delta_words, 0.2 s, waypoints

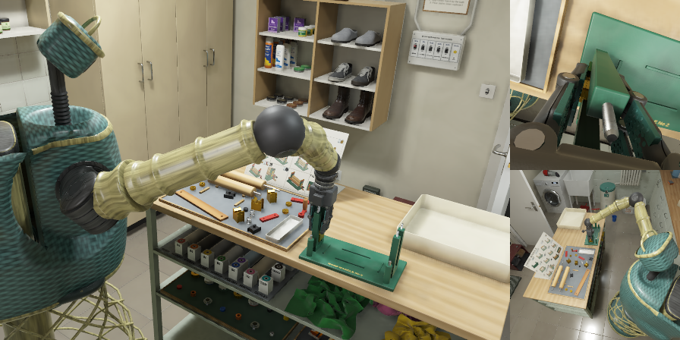R 248 807 1349, -1 100 0, 86 1 -51, 29. Base. Camera 908, 2 41 91, 100 -4 0

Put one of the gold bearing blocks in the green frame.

R down 1 tipaway 0 close 10 B500500500
